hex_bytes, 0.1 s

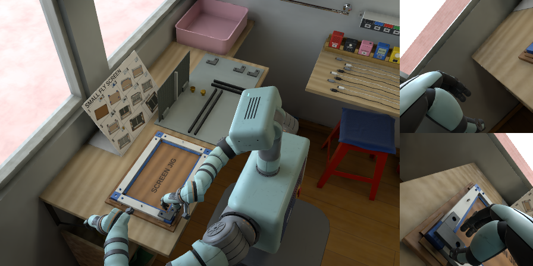R -112 1325 772, 0 100 2, -92 -1 40, 31, tips 13 18 105, 18 61 105, 3 61 105. L -361 1257 649, -9 99 4, 90 10 -42, 42, tips 12 -12 105, 18 -66 105, 3 -66 105. Base. Camera 1384, 0 75 66, 100 0 0

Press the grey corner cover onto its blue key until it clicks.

829806807800800800BE38008008008008008008008008008008008008008008007AC800800800800800800800800800800800800
